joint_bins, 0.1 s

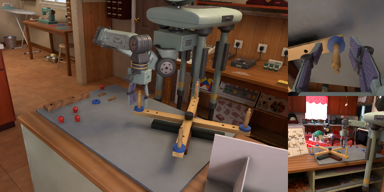R joints 39 113 -73 117 -62 94 69, 579 169 120, 0 0 -100, 24 -97 0, 55. Torso joints 617. Base. Camera 1207 828 556, -64 -65 -41, -72 69 4

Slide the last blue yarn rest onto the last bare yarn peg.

129 132 135 122 134 134 126 118 128 128 128 128
